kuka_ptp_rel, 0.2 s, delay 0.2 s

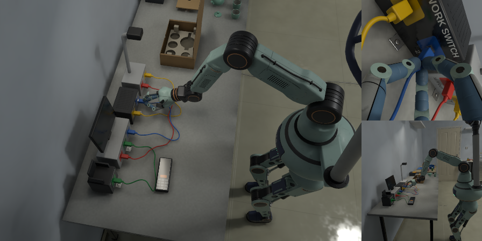R joints 15 52 100 -15 -40 68, 674 -145 55, 86 -7 -50, 18 -88 43, 5, tips 0 -10 146, 9 4 146, -10 6 147. Torso joints 287. Base. Camera 446 743 1338, 4 -53 -85, -100 -9 1

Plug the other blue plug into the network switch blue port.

PTP_REL {A1 -0.18, A2 0.38, A3 -1.44, A4 -0.10, A5 1.12, A6 0.32}
GRIP(0.0)
SET_base({forward -0.3, left 0.0, turn_left -0.02})
